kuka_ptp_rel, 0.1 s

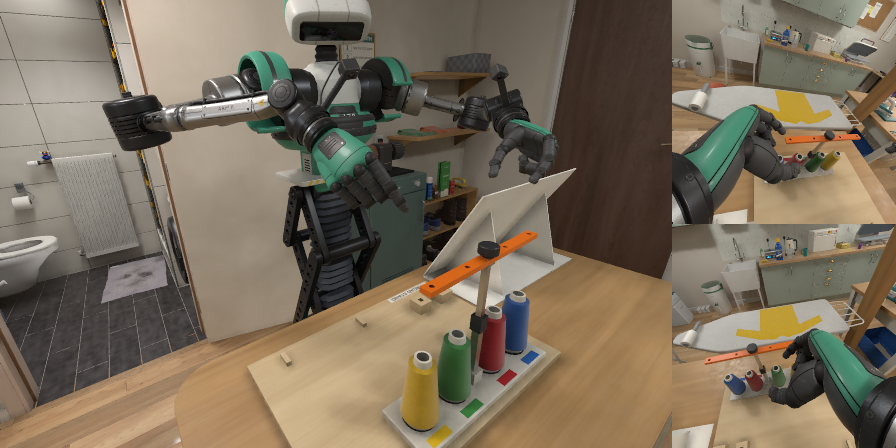R joints 48 76 -49 122 53 -48 93, 508 -222 328, 29 59 -75, 90 -44 0, 34, tips 14 13 124, 15 80 125, 6 44 74, -10 41 66, -21 39 59. L joints 65 47 -68 104 55 -39 86, 555 24 332, 9 -78 -62, -99 -12 0, 34, tips 15 -13 125, 15 -80 126, 7 -43 74, -10 -40 65, -22 -40 59. Torso joints 429. Base. Camera 842 -545 464, -78 51 -36, 56 83 -5

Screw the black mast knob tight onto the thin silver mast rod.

R: PTP_REL {A1 -0.23, A2 0.33, A3 0.00, A4 -0.11, A5 0.46, A6 0.86, A7 0.11}
R: GRIP(34.1)
L: PTP_REL {A1 -0.09, A2 0.72, A3 0.69, A4 2.61, A5 -2.04, A6 -2.92, A7 3.43}
L: GRIP(33.9)
